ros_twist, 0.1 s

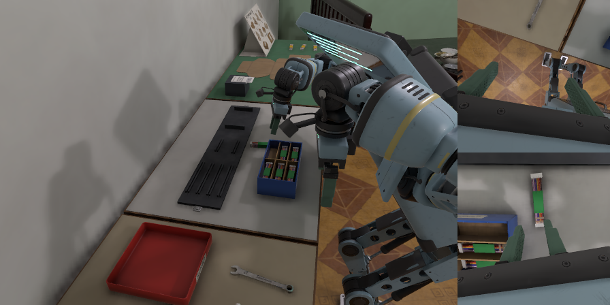R 456 -258 95, 20 3 -98, 16 -99 0, 33. L 314 357 330, 0 0 -100, 0 -100 0, 110. Base. Camera 392 938 781, 17 -82 -55, -98 -18 -4

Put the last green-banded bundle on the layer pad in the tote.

right_twist: {linear: {x: 0.008, y: -0.022, z: -0.005}, angular: {x: 0.01, y: -0.04, z: -0.34}}
right_gripper: {position: 0.033}
left_twist: {linear: {x: 0.000, y: 0.000, z: 0.000}, angular: {x: 0.00, y: 0.00, z: 0.00}}
left_gripper: {position: 0.110}
cmd_vel: {linear: {x: 0.000, y: 0.000}, angular: {z: 0.00}}
